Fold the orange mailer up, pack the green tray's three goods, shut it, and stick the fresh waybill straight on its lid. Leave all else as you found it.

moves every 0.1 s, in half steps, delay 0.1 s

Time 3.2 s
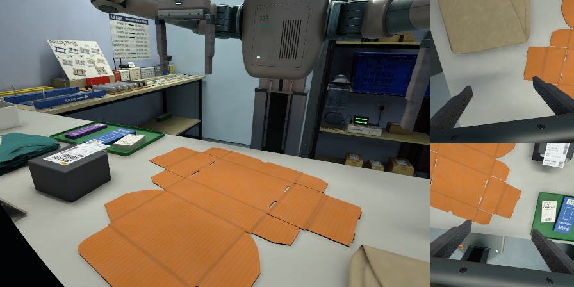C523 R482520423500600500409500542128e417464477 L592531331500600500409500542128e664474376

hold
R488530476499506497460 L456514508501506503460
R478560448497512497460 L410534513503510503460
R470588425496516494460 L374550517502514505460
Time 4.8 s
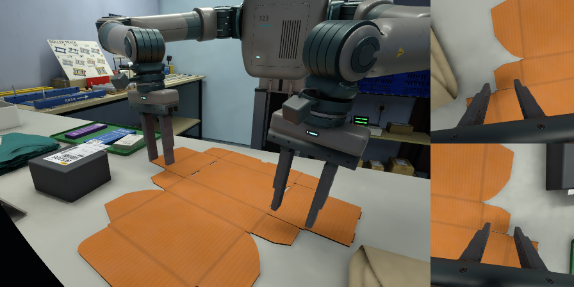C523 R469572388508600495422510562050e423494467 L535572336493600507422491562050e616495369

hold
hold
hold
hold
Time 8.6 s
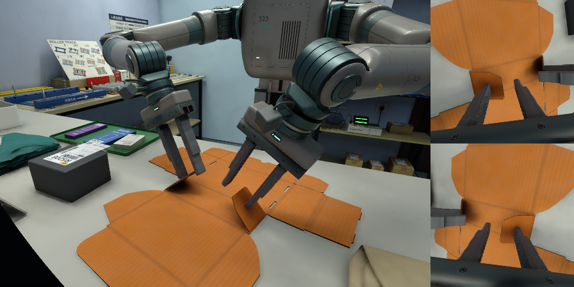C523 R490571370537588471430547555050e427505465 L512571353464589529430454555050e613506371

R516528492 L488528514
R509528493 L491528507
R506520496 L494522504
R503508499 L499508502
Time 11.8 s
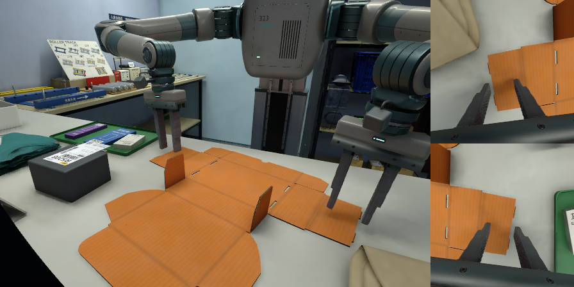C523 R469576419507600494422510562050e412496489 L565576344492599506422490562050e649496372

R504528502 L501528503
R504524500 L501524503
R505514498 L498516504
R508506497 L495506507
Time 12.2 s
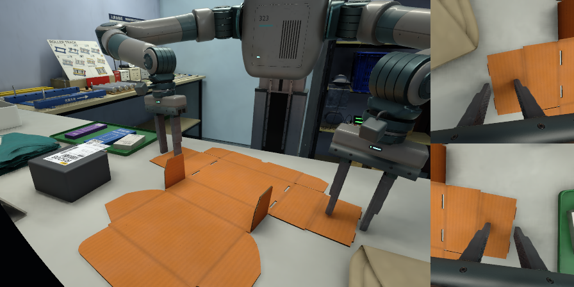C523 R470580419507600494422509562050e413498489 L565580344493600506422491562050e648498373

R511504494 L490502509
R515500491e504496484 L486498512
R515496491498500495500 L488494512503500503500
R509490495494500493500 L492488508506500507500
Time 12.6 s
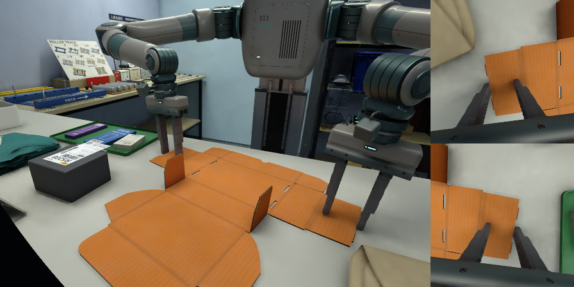C523 R471580419507600495422508562051e413497487 L564580345493600505422491562051e647498372

R509478495491500490500 L495478507507500509500
R510468496489500489500 L492468508508500512500
R514460493489500489500 L488458512508500512500
R517456490489500489500 L483454515508500512500
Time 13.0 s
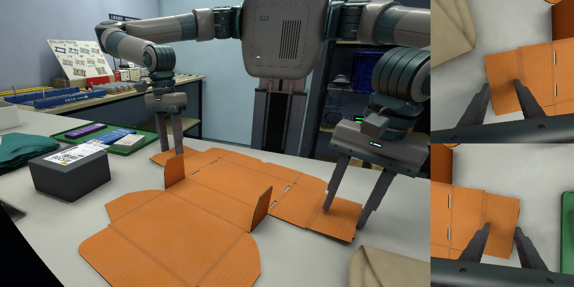C523 R471577418510599492422513562052e412497489 L564577345489599508422487561052e649498373

R525456482491500490500 L478456521509502510500
R531458476493500491500 L470460526507502509500
R541462469 L462464534
R550468462 L453470539e475490492
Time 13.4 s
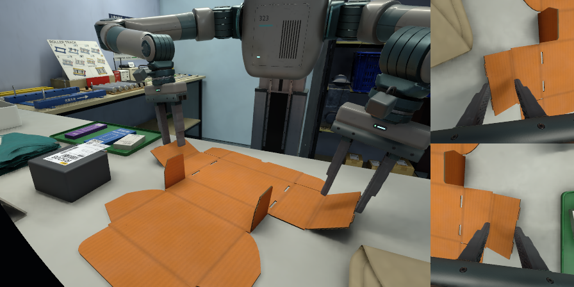C523 R474569416513599489423517561053e412493489 L561569347486598510422482561052e649495372

R556476458 L447478545e467494491
R558486455 L446488547e469496491
R548496463497498497500 L453498539504502502500
R531508476500498500500 L472508525501500498500
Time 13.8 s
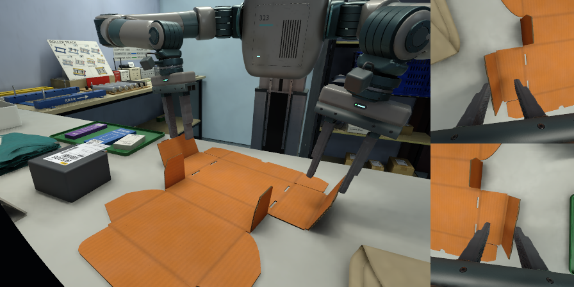C523 R481563411513599489423517561051e415491480 L554563353486599510423483561051e644491371

R502514501506498507500 L502514501495500491500
R473518523510500513500 L530516480490500487500
R456520538515500517500 L546518467485500483500
R456518544514500519500 L552516469486500481500
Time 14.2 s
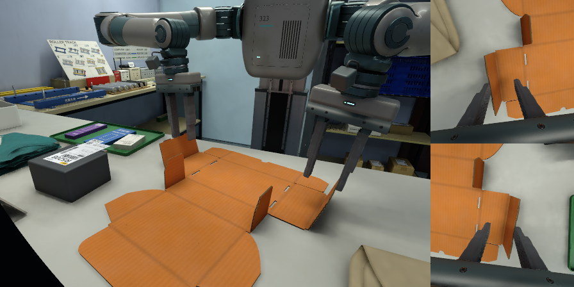C523 R480564412507600494422509562050e417490477 L556564352492600506422490561050e642490370

R484510558510500513500 L559508498488500486500
R518502577e495496513 L571502538
R559504592500500500500e495506513 L575504581500500500500
R589512589495500496500 L568512608504500506500
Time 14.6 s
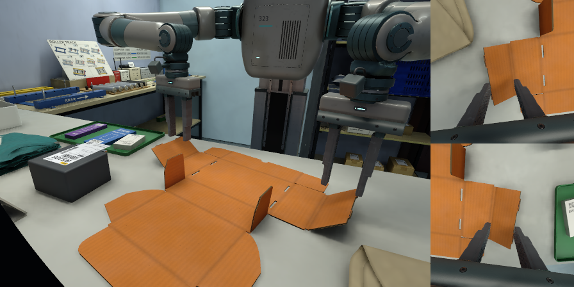C523 R479566423501600499422501562050e415490479 L567566354499600500421500562050e650490372

R605532561494500493500 L534532616508500508500
R607546525493500491500 L498546610510500508500e521530511
R589554494494500489500 L471554585510500508500
R567552478 L462552560508500508500
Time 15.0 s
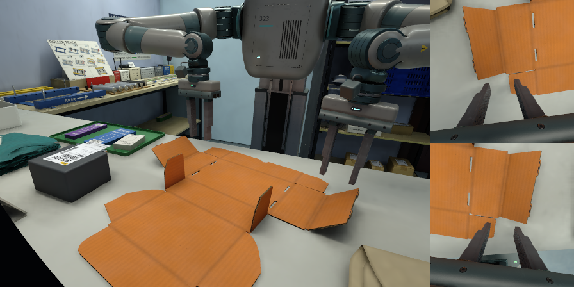C523 R494571430504600496422505562050e418495476 L570571370495600503421495562050e658493375

R541548480496500494500 L469548539
R525542487 L480542522
R514530493 L488530514
R511516494 L489516511
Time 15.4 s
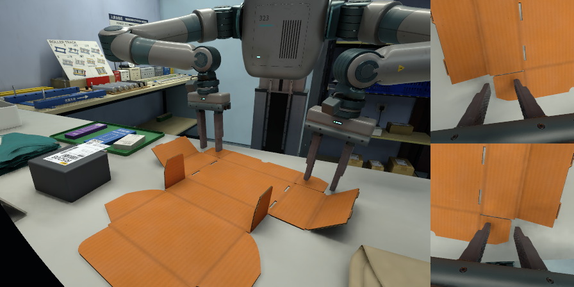C523 R501580427507600494422509562050e422503471 L565580376493600506422491561050e654499374

R511504494 L489504511
R515500491 L486500512
R512496492497500497500 L489494511503502503500
R509490493494500493500 L492488508506500507500
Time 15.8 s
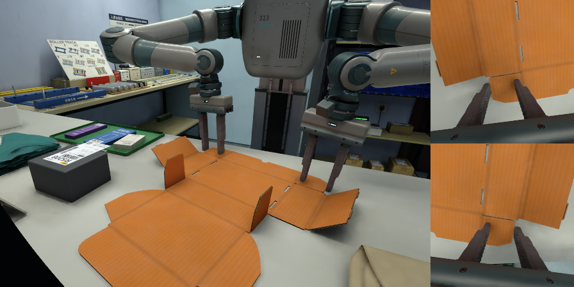C523 R502580426506600495422508562051e424503469 L564580377493600505422491561051e652499374

R507478494488500486500 L492478508509500515500
R509466495482500480500 L492466510515500521500
R512456492477500471500 L488458514521502528500
R518452488474500468500 L484452517526502532500
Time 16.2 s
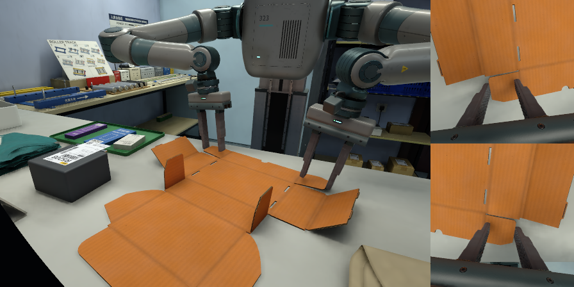C523 R503576425514598488423519561052e420503475 L564576377485598512423481561052e658498376

R525450480473498467500 L475452524526500532500
R535452473474498470500 L466454529524500531500
R544460466477500473500 L457462536522500526500
R551468461482500475500 L450472542519502523500
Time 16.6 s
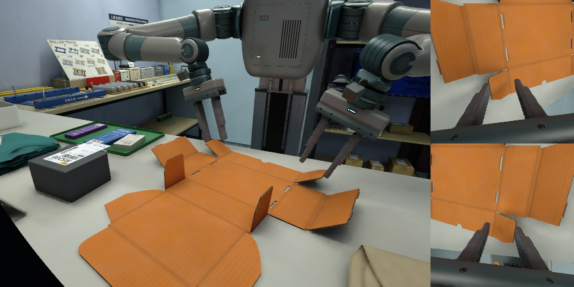C523 R505569424527594478426534558053e416502484 L562568379472594521426465558053e663498378

R558482455485500479500e511516485 L446486547516502520500e484514496
R560498454488500482500 L443502548513502516500
R561514452 L443516548
R558530455 L446530547
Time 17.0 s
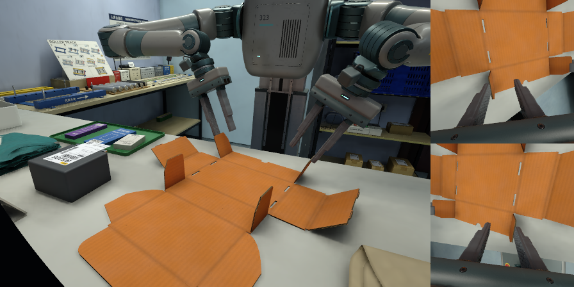C523 R512561418534590472429544556049e417500480 L554561385465590526429457556049e661497377

R554546458 L449544544
R545558465 L456558538
R536568471498500499500 L466568529
R535536473 L466538525
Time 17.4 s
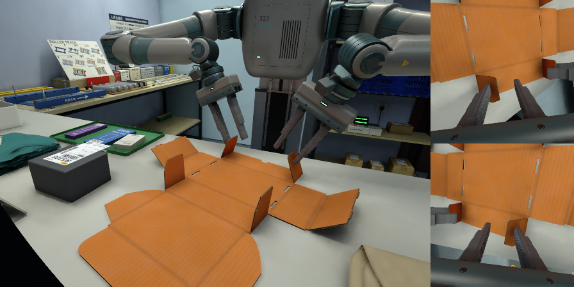C523 R520569411537589473431546556050e423507473 L546569391465589529430454555050e655503375

R527524487 L478524528
R522528494 L483526525
R514530493 L488528514
R509528493 L491528507
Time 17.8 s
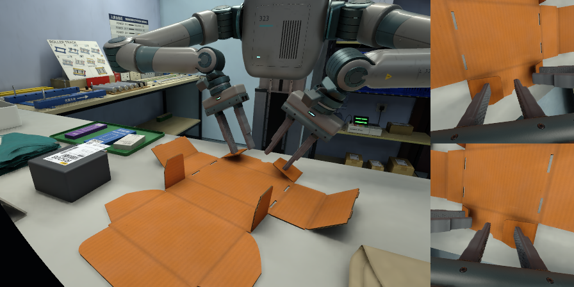C523 R524573409537588471430547555050e426511470 L543573394463589529431453555050e652506375

R504520495 L494522504
R503508499500500500500 L498510504
R499492502504500506500 L502490501496500494500
R493476506511500511500 L506474496492500488500
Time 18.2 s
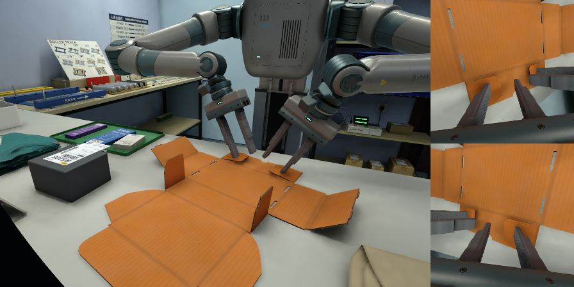C523 R524575408536589471430546555050e427512469 L542575394464589528430454555050e651507375

R482460516516500520500 L518460488486500481500
R470452526518500525500 L531454478479500476500e473442480
R452460543524500531500 L549462464475500470500
R440472551526500532500e503434471 L560472455474500468500
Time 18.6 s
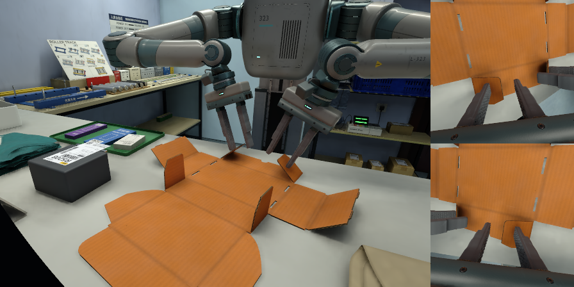C523 R521569411526594479426534558050e428506464 L545569392473594521426466558050e648501373

R450484542520500525500e501450481 L548484462480500475500
L529490477
R489498511506500507500 L512496492
hold
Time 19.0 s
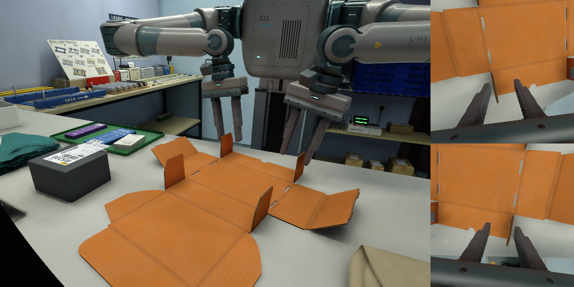C523 R514567417514598488423518561050e428497460 L553567386486598511423482561050e647494371

hold
hold
hold
hold
R498500504 L499500502
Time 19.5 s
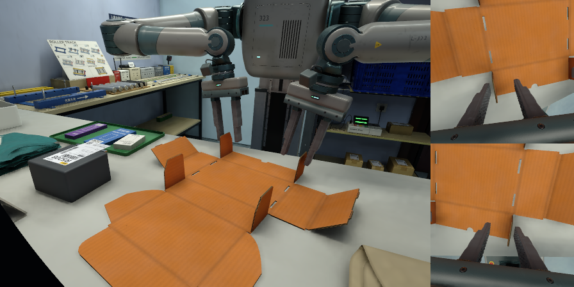C523 R514567417513599489423517561050e428497460 L553567386486598511423482561050e646494371

hold
hold
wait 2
R465498475518498508500 L504502502488498502480
R432498450536498513480 L506504502478498506500
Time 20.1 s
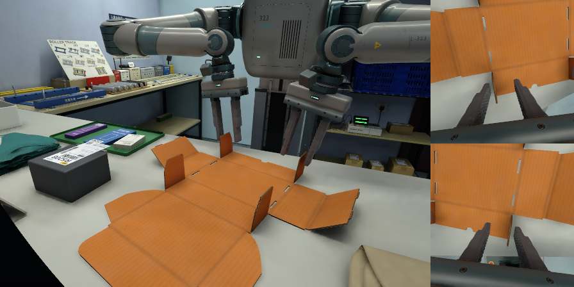C523 R513567417513599490423517561050e429496460 L553567386486598511423482561048e646494371

R410496424545496506500 L508504501470496509500
R411494411544496494500 L509504499467496512500
R416494405537498483500 L508504501465496511500
R419496404533500477500 L510502502465498511500
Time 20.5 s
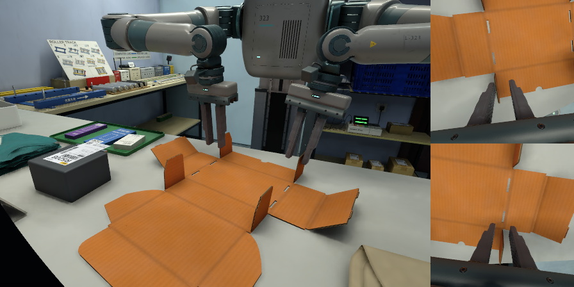C523 R500567404511598514421500561030e433493454 L554568386481598494422489562030e649495372

R422500407529500477500 L508500501467498512500
R426504411525500480500 L508500501469498511500
R436510419520500484500 L508502501472498510500
R443516429514500486500 L507500503475498509500
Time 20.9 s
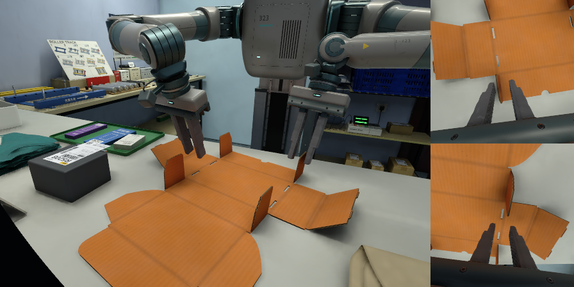C523 R487567389524592531421500561030e442495446 L555568386475594476422495562030e651498374

R451522436510500491500 L506498502477498508500e501516503
R458522446509500495500 L506498502482498508500
R469514461505500498500 L503498503487498505500
R481506477 L502498501493498501470
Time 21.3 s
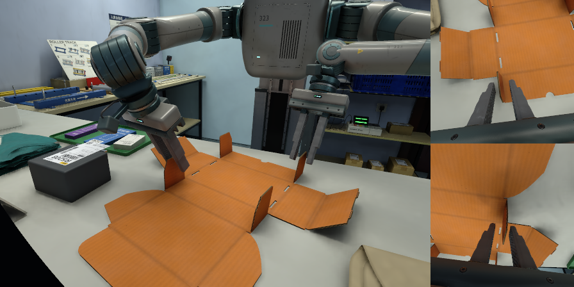C523 R479570378530588537421501562030e455498436 L556569386472589465421499562030e652501374

R490502492
L498498504500500500500
hold
R499498502499500502470 L499498502503500499500
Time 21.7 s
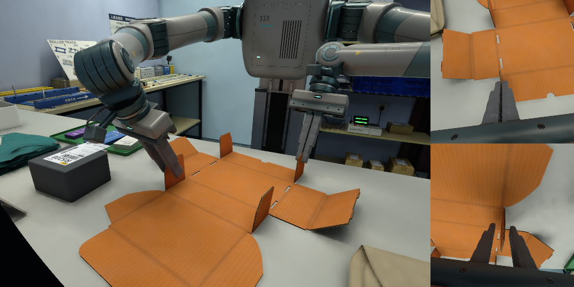C523 R477571376530588538421500562030e457498435 L556569385472588463421500561002e651501374

L497496497510500491500
L493492491523500481500
L488490482537500468500
L481488477552498459500
